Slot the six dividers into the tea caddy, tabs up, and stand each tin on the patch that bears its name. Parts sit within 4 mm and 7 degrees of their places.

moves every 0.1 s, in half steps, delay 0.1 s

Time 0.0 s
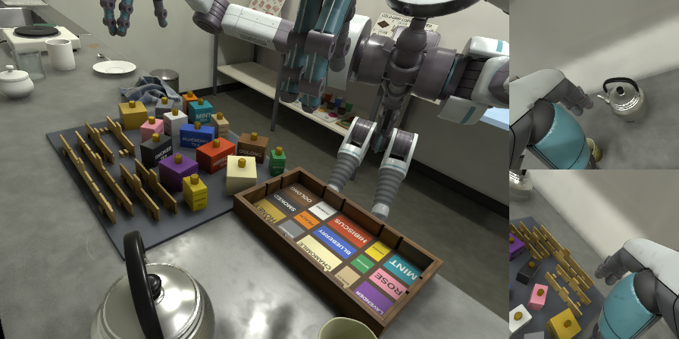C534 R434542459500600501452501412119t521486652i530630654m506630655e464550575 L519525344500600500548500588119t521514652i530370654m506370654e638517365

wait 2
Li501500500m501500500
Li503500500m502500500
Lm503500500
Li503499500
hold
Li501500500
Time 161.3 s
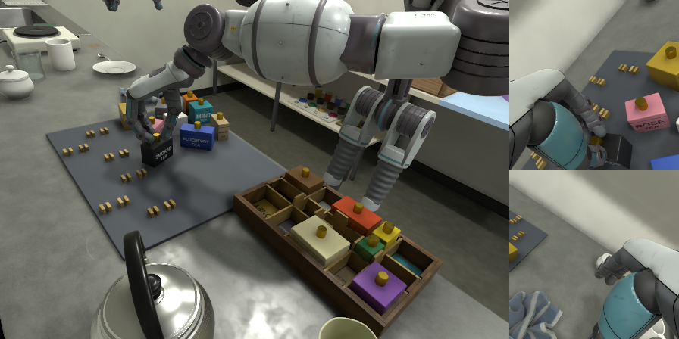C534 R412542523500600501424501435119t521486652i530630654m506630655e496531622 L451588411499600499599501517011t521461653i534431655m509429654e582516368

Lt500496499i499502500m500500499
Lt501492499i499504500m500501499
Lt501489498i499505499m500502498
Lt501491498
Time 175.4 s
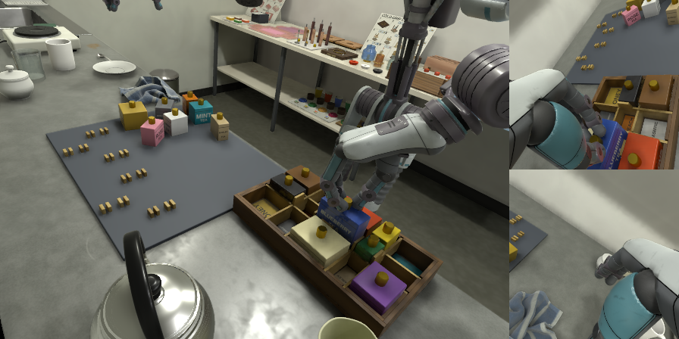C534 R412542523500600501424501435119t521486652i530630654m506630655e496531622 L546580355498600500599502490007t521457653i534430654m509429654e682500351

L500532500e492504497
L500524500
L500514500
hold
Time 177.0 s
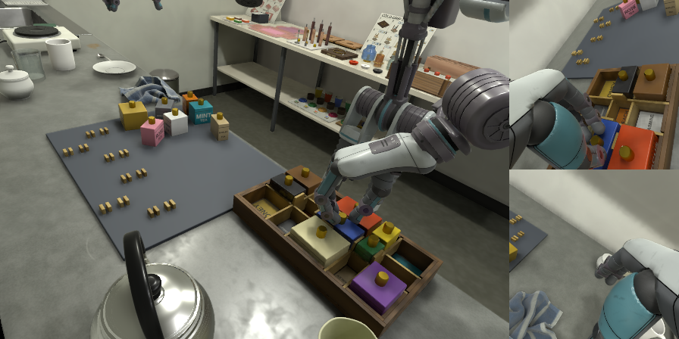C534 R412542523500600501424501435119t521486652i530630654m506630655e496531622 L546587355498600500599502490020t521462653i534423655m509422654e681501350

L495464511500498500500m500498500
L486466522500496500500
L470470545500490500500i500501500
L455476566500486500500
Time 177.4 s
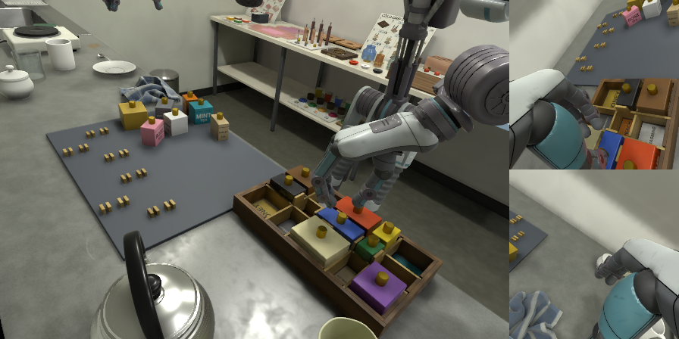C534 R412542523500600501424501435119t521486652i530630654m506630655e496531622 L544579358497600500600503492028t521466653i534418655m509418654e681499350

L442486586500482500500e438504487
L438496596498478499500e422510485
L435500599498476499500e412520488
L437502600500476500500e403528491
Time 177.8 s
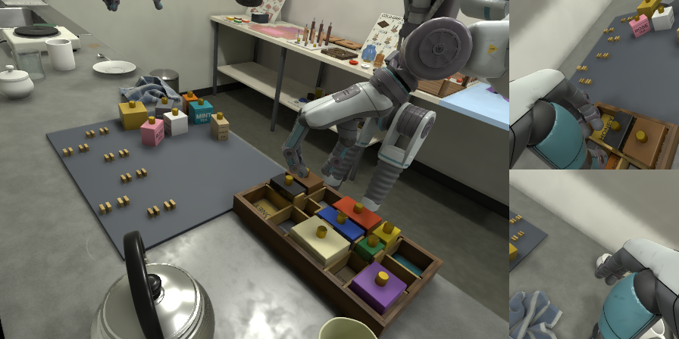C534 R412542523500600501424501436119t521486652i530630654m506630655e496531622 L531577376498600499600502506027t521466653i534419655m509418654e669500348

L437498597500474500500e395530495
L438502598500474500500e384534502
L435498599500474500500e377532509
L435498599500474500500e369532516
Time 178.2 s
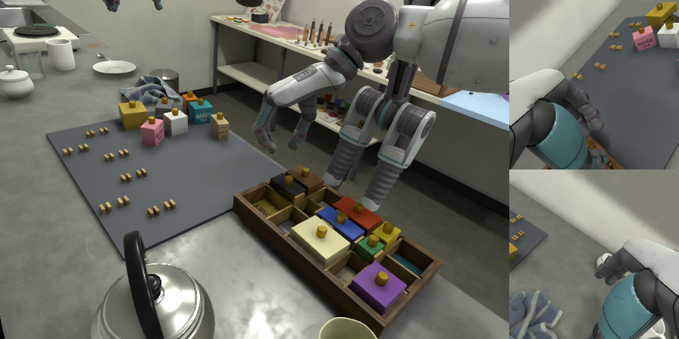C534 R412542523500600501424501435119t521486652i530630654m506630655e496531622 L518577397499600499597502525027t521466653i534419655m509418654e647507346

L435502599500474500500e365532525
L437500597499474502500e362530536
L437498597499474502500e361526545
L438504598498474499500e361528555
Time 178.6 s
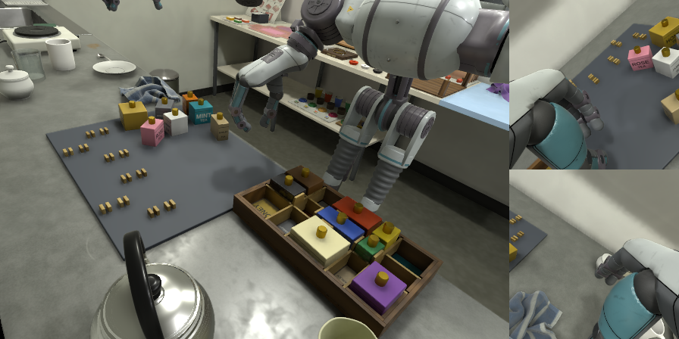C534 R412542523500600501424501436119t521486652i530630654m506630655e496531622 L504576417498600499590502543027t521466653i534419655m509418654e619513351

L435502599498476499500e364528564
L435500596500478500500e374522571
L441510591500480500500e388526572
L449516580500484500500e408526569
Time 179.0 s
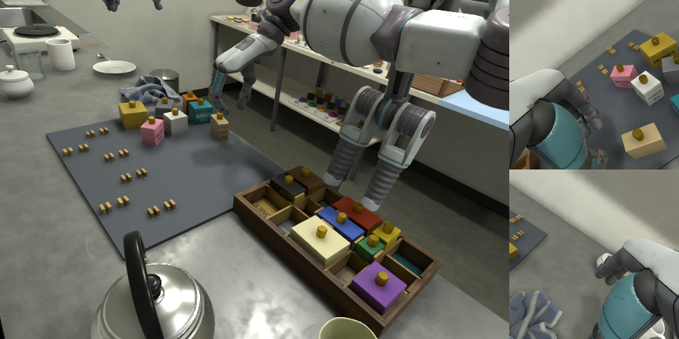C534 R412542523500600501424501436119t521486652i530630654m506630655e496531622 L490577437499600499581501558027t521466653i534419655m509418654e591519363

L467520552498488499500e439522550
L484520525e471514526
L497516508
L500512500
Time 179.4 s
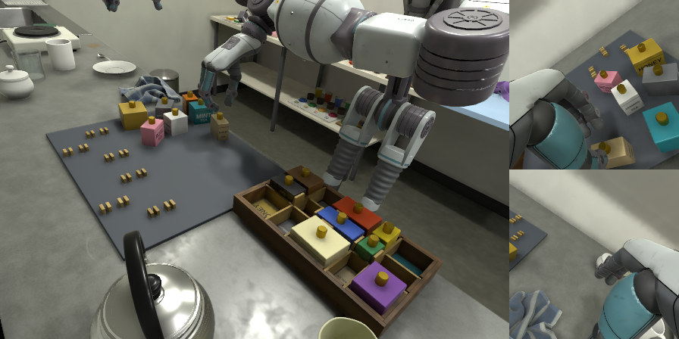C534 R412542523500600501424501435119t521486652i530630654m506630655e496531622 L484581447500600498577501564027t521466653i534419655m509418654e577523374

L501506498
L500504500
hold
hold
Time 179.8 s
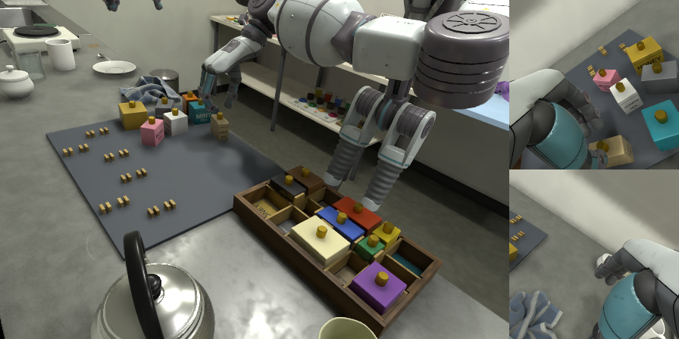C534 R412542523500600501424501435119t521486652i530630654m506630655e496531622 L484582447500600498577501564027t521466653i534419655m509418654e577524374

L501514498502498501500t500499500i500501500m500501500
L504526498t500496500i500505500m500505500
L504530498
L500520500t500496500i500505500m500505500
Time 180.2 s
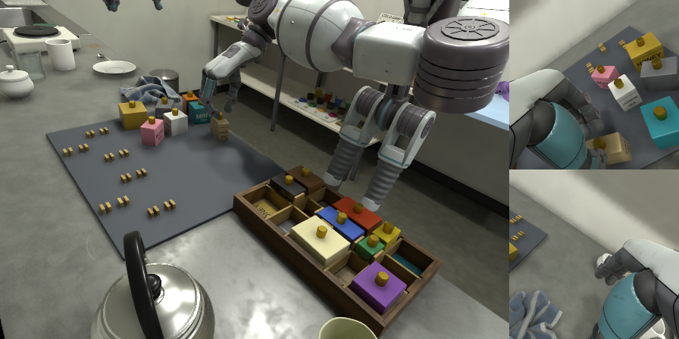C534 R412542523500600501424501435119t521486652i530630654m506630655e496531622 L484586447500600499576501565023t521464653i534421655m509421654e578526375

Lt500497500i500505500m500505500
Lt500497500i500505500m500505500
L500500500t500497500i500505500m500505500
Lt500497500i500505500m500505500
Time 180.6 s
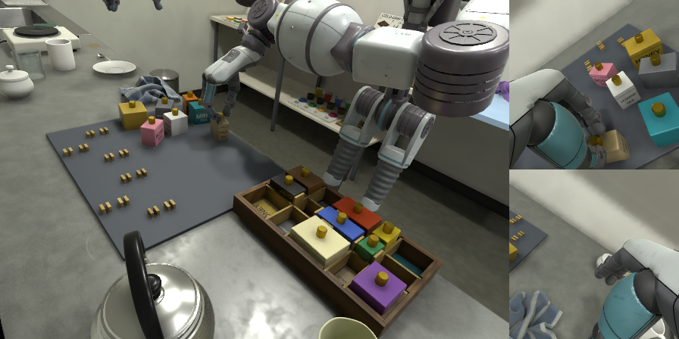C534 R412542523500600501424501435119t521486652i530630654m506630655e496531622 L484588447500600499576501565013t521460653i534427655m509427654e578528375

Lt500496500i500505500m500505500
Lt500501500i500506500m500501500
Lt500499499i499501499m500501499
Lt500495498i499502498m500502498
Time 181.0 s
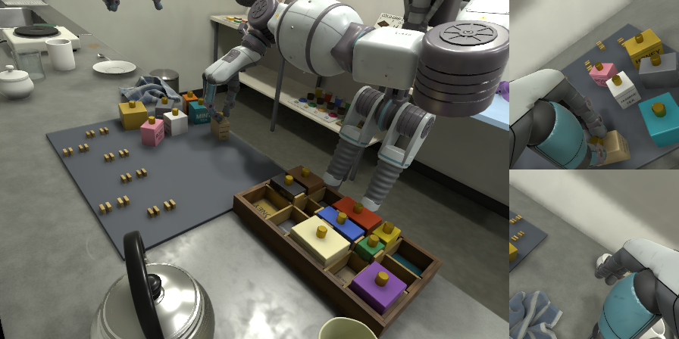C534 R412542523500600501424501435119t521486652i530630654m506630655e496531622 L484588447500600499576501565009t521460653i534432655m509430655e578528375

Lt501490497m500504498
Lt501493498m500502499
L500496500t501494499
L500488500t500495499i499503499m500503499
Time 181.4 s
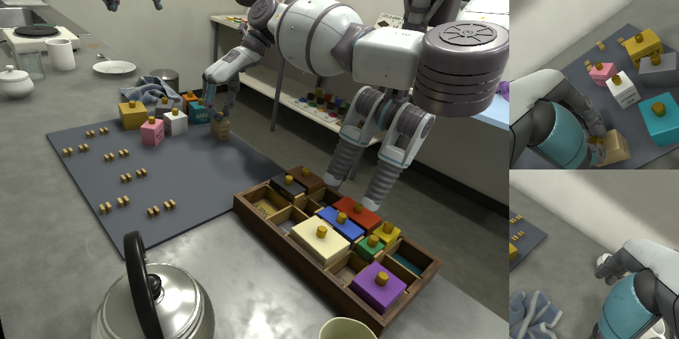C534 R412542523500600501424501435119t521486652i530630654m506630655e496531622 L484588447500600499576501565007t522458652i534431654m509430654e578528375

L500468500e495478496
L500448500e493466492
L502432497t500494499e494460491
L507432490498502499500
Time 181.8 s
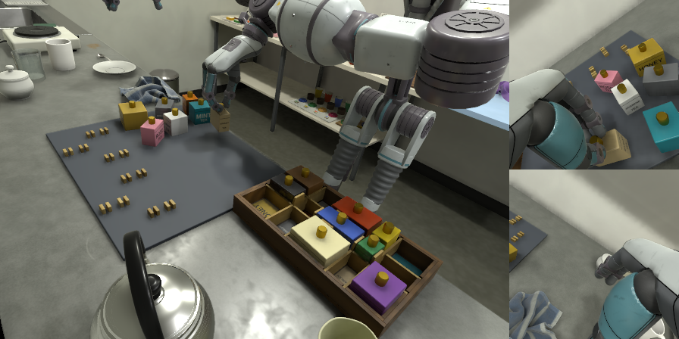C534 R412542523500600501424501435119t521486652i530630654m506630655e496531622 L484580446499600499576501564007t522458653i533431654m509430654e577524374

L513436475500508500500t500493498
L523452455500516500500i500504499
L537470425500522500500m499504498e582468436
L548482407500526500500t500492498i499505499e610468427
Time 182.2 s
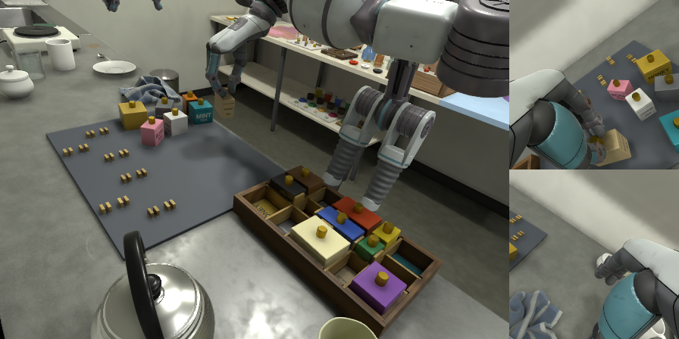C534 R412542523500600501424501435119t521486652i530630654m506630655e496531622 L488568440499600498581502558007t522457653i534431654m509430654e582517368

L555492397501530498500m499505498e630474427
L555496397501534498500e639478435
L555502397501534498500e642480445
L553500397502534501500e642476455
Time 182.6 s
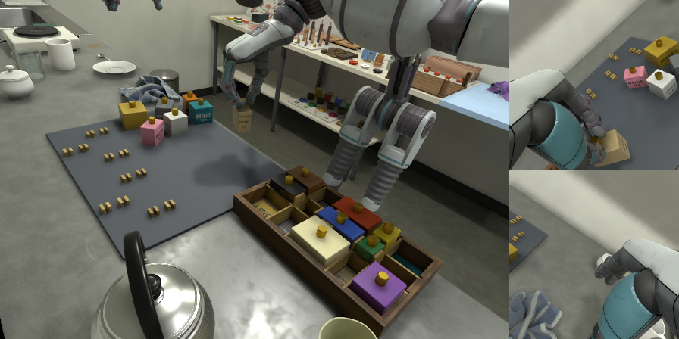C534 R412542523500600501424500435119t521486652i530630654m506630655e496531622 L499567419499600499592501538006t521457653i534431655m509430654e608511354

L553500397502536501500e638474464
L554502396500538500500e630474474
L554502396500538500500e621474484
L552500394502536501500e610472491
